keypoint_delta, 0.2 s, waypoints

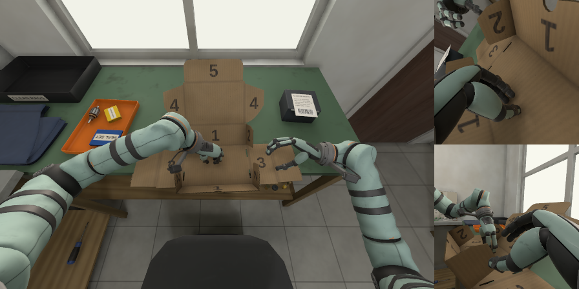R 162 404 198, -82 50 -28, -54 -52 66, 39, tips 12 13 105, 18 65 105, 3 66 105. L -20 486 234, -5 100 6, -99 -4 -11, 13, tips 13 -26 105, 18 -52 105, 3 -52 105. Base. Head 0 45. Camera 1262, 0 85 52, 100 0 0

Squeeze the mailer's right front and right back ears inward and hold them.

R503502498487484498492482513t500496499i500503500m500504500 L500507500492499499503500500t499502500i501490502 B500500500
